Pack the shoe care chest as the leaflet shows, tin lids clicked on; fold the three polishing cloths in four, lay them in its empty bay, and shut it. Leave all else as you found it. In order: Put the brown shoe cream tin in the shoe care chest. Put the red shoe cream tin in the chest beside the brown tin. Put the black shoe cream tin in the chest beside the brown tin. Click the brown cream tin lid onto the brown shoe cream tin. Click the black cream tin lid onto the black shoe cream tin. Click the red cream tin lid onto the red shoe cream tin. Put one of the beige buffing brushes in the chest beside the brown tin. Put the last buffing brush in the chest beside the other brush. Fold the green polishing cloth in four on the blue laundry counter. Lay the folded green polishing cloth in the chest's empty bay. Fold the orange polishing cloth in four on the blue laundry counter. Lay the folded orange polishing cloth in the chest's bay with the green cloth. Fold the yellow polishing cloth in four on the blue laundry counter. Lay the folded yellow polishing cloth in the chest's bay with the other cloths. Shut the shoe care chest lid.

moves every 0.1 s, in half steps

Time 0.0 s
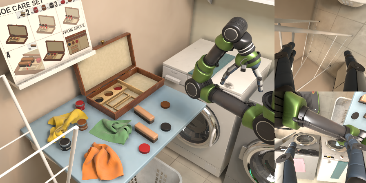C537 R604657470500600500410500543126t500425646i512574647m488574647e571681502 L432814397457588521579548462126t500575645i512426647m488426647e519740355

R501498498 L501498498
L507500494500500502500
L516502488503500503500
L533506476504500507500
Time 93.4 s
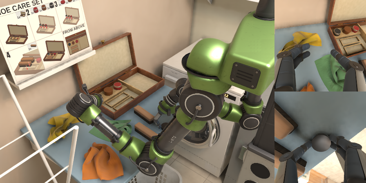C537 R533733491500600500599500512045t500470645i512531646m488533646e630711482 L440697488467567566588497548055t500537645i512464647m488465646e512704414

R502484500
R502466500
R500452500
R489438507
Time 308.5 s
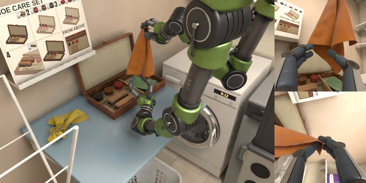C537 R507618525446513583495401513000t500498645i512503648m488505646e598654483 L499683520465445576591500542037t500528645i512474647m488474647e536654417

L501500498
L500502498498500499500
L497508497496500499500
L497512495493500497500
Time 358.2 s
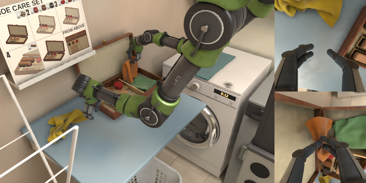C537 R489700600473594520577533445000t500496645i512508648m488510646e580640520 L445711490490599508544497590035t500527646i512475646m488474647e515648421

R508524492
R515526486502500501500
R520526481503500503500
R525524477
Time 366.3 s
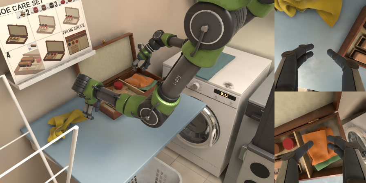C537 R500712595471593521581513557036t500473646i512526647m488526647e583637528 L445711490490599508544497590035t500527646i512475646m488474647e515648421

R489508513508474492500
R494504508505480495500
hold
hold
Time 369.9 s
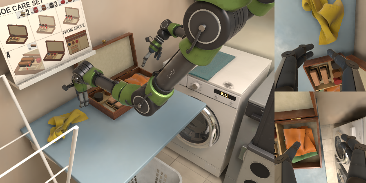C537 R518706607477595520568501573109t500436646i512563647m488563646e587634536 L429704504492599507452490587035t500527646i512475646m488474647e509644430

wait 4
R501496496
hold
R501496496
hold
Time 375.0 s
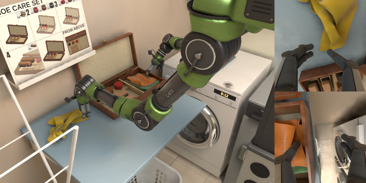C537 R523729610477595520568501573110t500436645i512563647m488563646e588649540 L429721504492599507452490587035t500527646i512475646m488474647e509661430

hold
R501498498502500500500
hold
hold
hold
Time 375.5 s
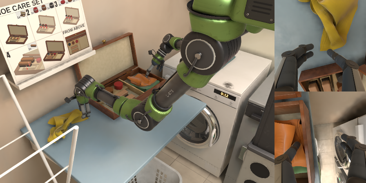C537 R523729610477595520568501573109t500436646i512563647m488563646e588649539 L429721504492599507452490587035t500527646i512475646m488474647e509661430

R497498497
R493498496
R488498493
R483498490t500501500
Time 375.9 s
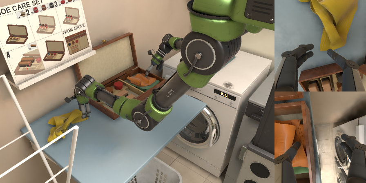C537 R522729610477595521568501573108t500437646i512563647m488563646e588649539 L429721504492599507452490587035t500527646i512475646m488474647e509661430

R483496488
R483490488
R489478490t500499499
R494466493t500498499
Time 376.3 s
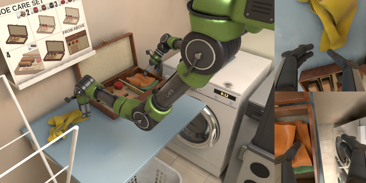C537 R519727608477595521568500573108t500437646i512563647m488563646e587649538 L429721504492599507452490587035t500527646i512475646m488474647e509661430

R499452496
R501446496t500499500
R501450498
R501460498
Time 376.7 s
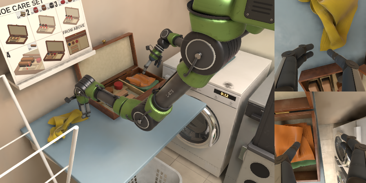C537 R519719608477595521568500573109t500436645i512563647m488563646e588652536 L429721504492599507452490587035t500527646i512475646m488474647e509661430

R501476498
hold
hold
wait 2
R497496497t500505500i500496500m500495500
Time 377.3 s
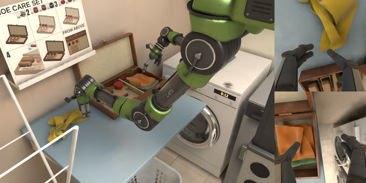C537 R519717608477595521568500573109t500436645i512563647m488563646e588652536 L429721504492599507452490587035t500527646i512475646m488474647e509661430

R495496495t500512500i500488500m500487500
R488494495498500500500t500512500i500488500
R486492493t500512500i500488500m500488500
R482490492498502499500t500512500i500488500m500488500
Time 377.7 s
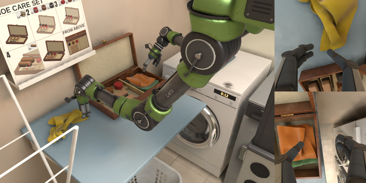C537 R518717608477595520568501573085t500448645i512551647m488550646e587651536 L429721504492599507452490587035t500527646i512475646m488474647e509661430

R481490490t500512500i500488500m500488500
R481490490t500512500i500488500m500488500
R481490490498500499500t500512500i500488500m500488500
R481490490t500512500i500488500m500488500
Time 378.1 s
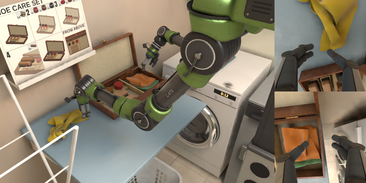C537 R515716607478596520569501573061t500461645i512539647m488538646e585650536 L429721504492599507452490587035t500527646i512475646m488474647e509661430

R481490490t500512500i500488500m500488500
R481490490498502500500t500504499i500497499m500497499
R479488491t500502500i500497500m500498500
R479490491498502499500t500504499i500497499m500498499
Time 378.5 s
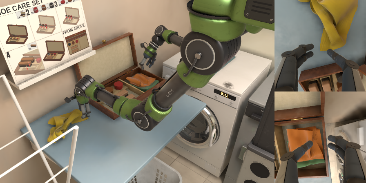C537 R511714605479596518569502572040t500471645i512528646m488528646e583649536 L429721504492599507452490587035t500527646i512475646m488474647e509661430

R481490490t500510498i500492499m500492499
R481494490t500501500i500499500m500500501
R483496488498500499500t500505499i500496500m500496500
R483500488t500496502i500501501m500501501
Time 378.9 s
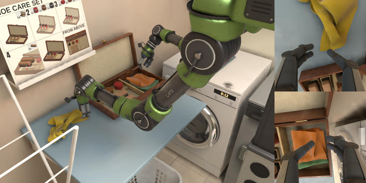C537 R507713604480596517569502572031t500476644i512524646m488525646e581648537 L429721504492599507452490587035t500527646i512475646m488474647e509661430

R482500486t500498501
R482502486498502499500
R480502486i500501500
R480502486498502499500
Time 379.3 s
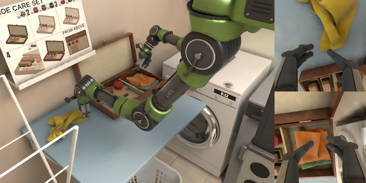C537 R504714602481597516570502571033t500474645i512524647m488525647e579646537 L429721504492599507452490587035t500527646i512475646m488474647e509661430

R482504486
R482502486
R483502488498500499500
R483502488
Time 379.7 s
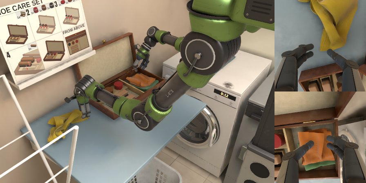C537 R501715600481597515570502571033t500474645i512525647m488525647e577645537 L429721504492599507452490587035t500527646i512475646m488474647e509661430

R483500488
R487502489
R492500492498502500500
hold
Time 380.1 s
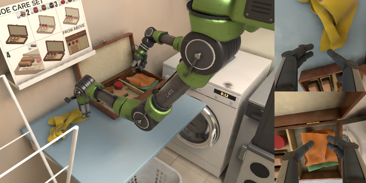C537 R498716599482597514570503571033t500474645i512525647m488525647e575643538 L429721504492599507452490587035t500527646i512475646m488474647e509661430

R499498496
hold
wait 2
R504502499502502501500
R505508505503504503500
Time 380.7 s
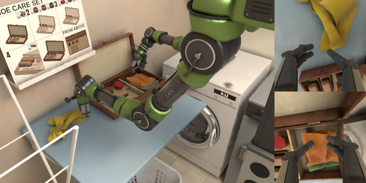C537 R498716599482597514571503570033t500474645i512525647m488525647e574643538 L429721504492599507452490587035t500527646i512475646m488474647e509661430

R509518510505506505500
R510526516508510506500
R510530514508508506500
R509530510505508505500
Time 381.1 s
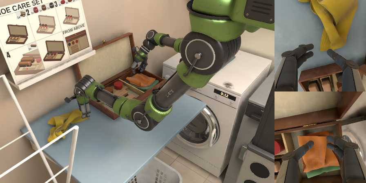C537 R499720601480596518574503567033t500474645i512525647m488525647e576644537 L429721504492599507452490587035t500527646i512475646m488474647e509661430

R505528505
R502526500500502502500
R501520498
R501512498
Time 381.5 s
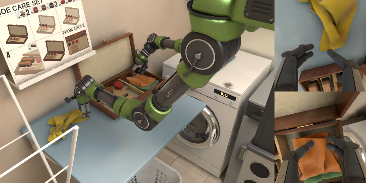C537 R499725602479596519575504566033t500474645i512525647m488525647e575642539 L429721504492599507452490587035t500527646i512475646m488474647e509661430

hold
hold
hold
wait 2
Rt500504500i500496500m500496500
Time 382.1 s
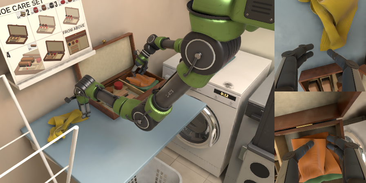C537 R499726602478596519575504566033t500474645i512525647m488525647e574641540 L429721504492599507452490587035t500527646i512475646m488474647e509661430

Rt500505500i500495500m500495500
Rt500505500m500495500
Rt500505500i500495500m500495500
Rt500505500i500495500m500495500
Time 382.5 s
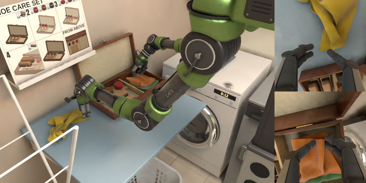C537 R499726602478596519575504566021t500480645i512519647m488519647e574641540 L429721504492599507452490587035t500527646i512475646m488474647e509661430

Rt500505500i500495500m500495500
Rt500505500i500495500m500495500
Rt500505500i500495500m500495500
Rt500505500i500495500m500495500
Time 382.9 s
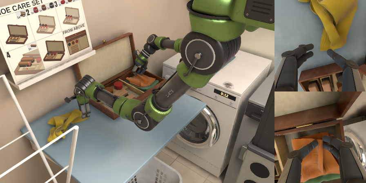C537 R499726602478596519575504566010t500486645i512514647m488513647e574641540 L429721504492599507452490587035t500527646i512475646m488474647e509661430

Rt500505500i500495500m500495500
Rt500505500i500495500m500495500
Rt500505500i500495500m500495500
Rt500505500i500495500m500494500
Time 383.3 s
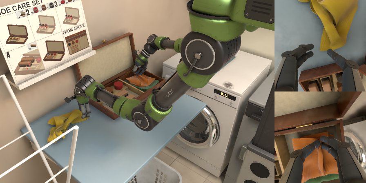C537 R499726602478596519575504566000t500492646i512508647m488508647e574641540 L429721504492599507452490587035t500527646i512475646m488474647e509661430

Rt500505500i500495500m500494500
Rt500506500i500494500m500494500
Rt500505499i500493499m500493499
Rt500505498i500496498m500495498
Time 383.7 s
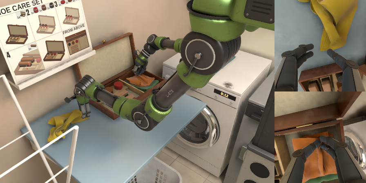C537 R499726602478596519575504566000t500492647i512507648m488506649e574641540 L429721504492599507452490587035t500527646i512475646m488474647e509661430

Rt500510495i500491496m500491496
Rt500514493i500489494m500488494
Rt500516493i500488495m500487494
Rt500515493i500488495
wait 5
R503498495
hold
hold
R503496495
hold
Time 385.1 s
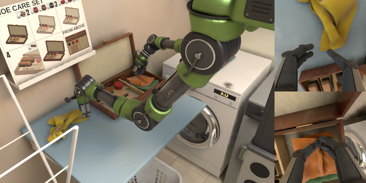C537 R499726602478596519575504566000t500494647i512506648m488506648e575641540 L429721504492599507452490587035t500527646i512475646m488474647e509661430

R503494497
R505492497
R505486497
R507478496
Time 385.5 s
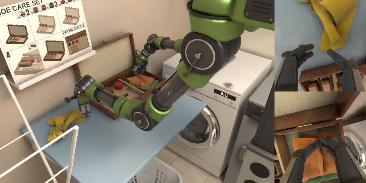C537 R499725602478596519575504566000t500494647i512506648m488506648e575642539 L429721504492599507452490587035t500527646i512475646m488474647e509661430

R505470497
R506466499
R508468498
R508474498
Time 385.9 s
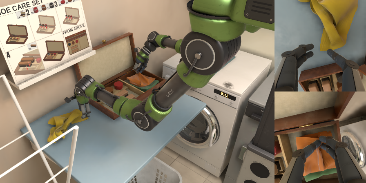C537 R500720602478596519575504566000t500494647i512506648m488506648e577645537 L429721504492599507452490587035t500527646i512475646m488474647e509661430

R505480497
R503488497
hold
hold
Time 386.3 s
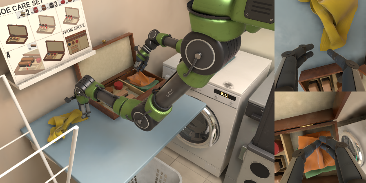C537 R500718602478596519575504566000t500494647i512506648m488506648e578646536 L429721504492599507452490587035t500527646i512475646m488474647e509661430

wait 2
R501496498505500497500
R501496498510500491500
R501494498517500486500
R504492499524500480500
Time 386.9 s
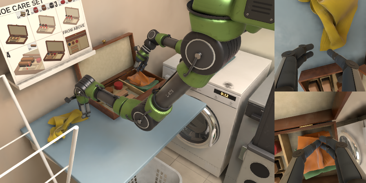C537 R501718603482596524575498566000t500494647i512506648m488506648e577647535 L429721504492599507452490587035t500527646i512475646m488474647e509661430

R504492501529500475500
R504494501532500472500
R505496503534500471500
R503498503532500472500
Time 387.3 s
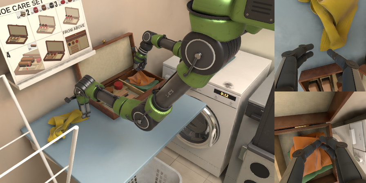C537 R501717604496592540573475564000t500494647i512506648m488506648e575649530 L429721504492599507452490587035t500527646i512475646m488474647e509661430

R503504503527500475500
R501508504522500480500
R500512500514500489500
R500514498509500494500
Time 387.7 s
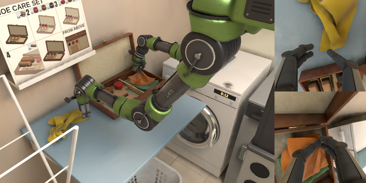C537 R502719605507585552569458559000t500494647i512506648m488506648e572649527 L429721504492599507452490587035t500527646i512475646m488474647e509661430

R499514496
R499516494
R496516493
R496518491
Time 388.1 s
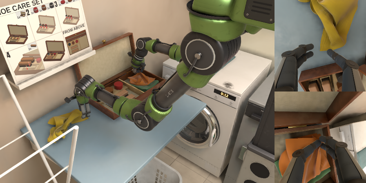C537 R501721604508584554568456559000t500494647i512506648m488506648e571648527 L429721504492599507452490587035t500527646i512475646m488474647e509661430

R494518491
R494516491
R496512493
R498508492
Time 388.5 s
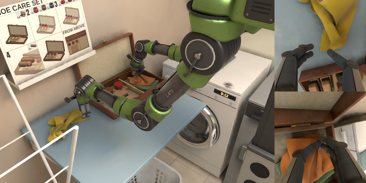C537 R500725603508584553568456559000t500494647i512506648m488506648e570647527 L429721504492599507452490587035t500527646i512475646m488474647e509661430

hold
hold
R501498498
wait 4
R502498500
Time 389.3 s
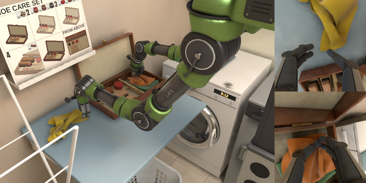C537 R499725603508584553568456559000t500494647i512506648m488506648e570647527 L429721504492599507452490587035t500527646i512475646m488474647e509661430

hold
hold
hold
hold
R503492497
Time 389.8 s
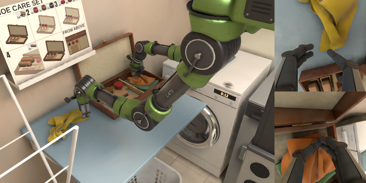C537 R499725603508584553568456559000t500494647i512506648m488506648e569647528 L429721504492599507452490587035t500527646i512475646m488474647e509661430

R503484497
R505476497
R505468497
R507464496
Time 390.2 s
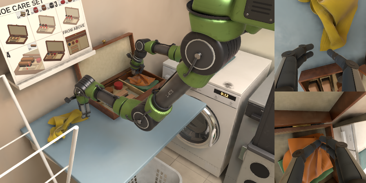C537 R500722603508584554568456559000t500494647i512506648m488506648e571648527 L429721504492599507452490587035t500527646i512475646m488474647e509661430

R507460496
R508460498
R508460498
R508468498
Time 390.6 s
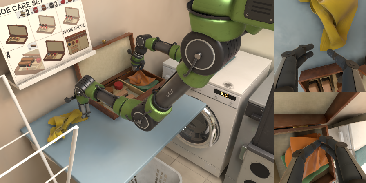C537 R501715603508584553568456559000t500494647i512506648m488506648e572650525 L429721504492599507452490587035t500527646i512475646m488474647e509661430

R505474497
hold
R503490497
hold
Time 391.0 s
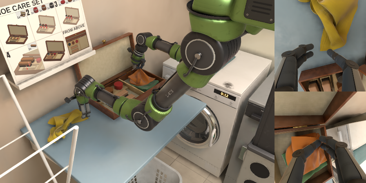C537 R501713602508584553568456559000t500494647i512506648m488506648e573651525 L429721504492599507452490587035t500527646i512475646m488474647e509661430

hold
R502498500
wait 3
R502504500
R502510500
R502518501
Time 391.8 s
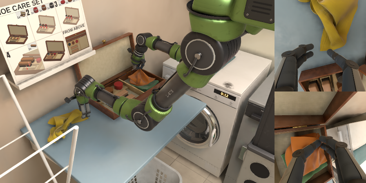C537 R501714603508584553568456559000t500494647i512506648m488506648e573651525 L429721504492599507452490587035t500527646i512475646m488474647e509661430

R500524502
R500528502
R500526500
R497522497
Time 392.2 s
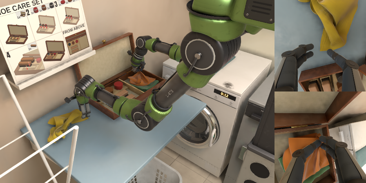C537 R501719603508584553568456559000t500494647i512506648m488506648e572650526 L429721504492599507452490587035t500527646i512475646m488474647e509661430

R494520493
R491516490
R491516490
R491514488
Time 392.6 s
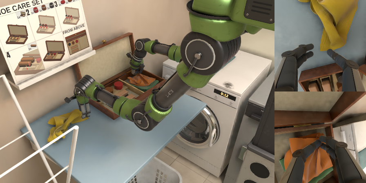C537 R499722602508584554568456558000t500494647i512506648m488506648e571648526 L429721504492599507452490587035t500527646i512475646m488474647e509661430

R491514488
R491516488
R491514488
R493512489
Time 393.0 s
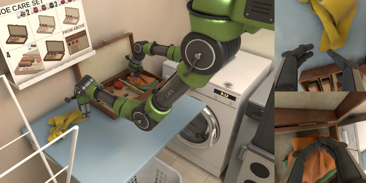C537 R497725600508584553568456559000t500494647i512506648m488506648e569647526 L429721504492599507452490587035t500527646i512475646m488474647e509661430

R496508491
R499504494
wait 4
Rt500512494i500491496m500490495
Rt500499497i500503498m500502498
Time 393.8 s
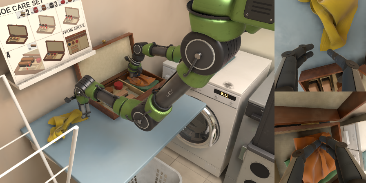C537 R497726600508584553568456559000t500494647i512506648m488506648e568646526 L429721504492599507452490587035t500527646i512475646m488474647e509661430

Rt500485499i500516499m500516499
Rt500480499i500520499m500520499
Rt500481500i500518500m500519500
Rt500490500i500510500m500510500
